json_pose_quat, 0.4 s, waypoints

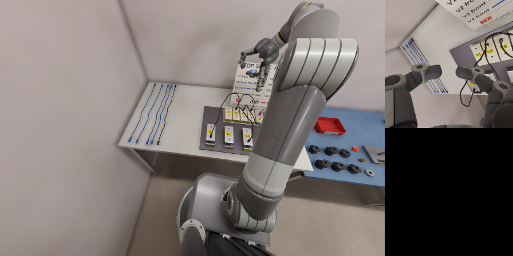R 700 33 1129, 14 46 -88, -47 -75 -47, 23, tips 0 -24 158, 30 124 157, 0 22 160, -30 125 157. Base. Head 13 57. Camera 8 171 1547, 53 12 -84, 22 -98 0
{"arm": {"position": [0.700, 0.033, 1.129], "rotation": [0.247, -0.936, 0.250, -0.007], "gripper": 0.023, "thumb": [0.000, -0.024, 0.158], "index": [0.030, 0.124, 0.157], "middle": [0.000, 0.022, 0.160], "ring": [-0.030, 0.125, 0.157]}, "base": [0.000, 0.000, 0.000], "head": [0.220, 0.997]}

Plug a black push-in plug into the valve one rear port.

{"arm": {"position": [0.655, 0.072, 1.133], "rotation": [0.212, -0.977, 0.033, -0.001], "gripper": 0.024, "thumb": [0.000, -0.025, 0.157]}}
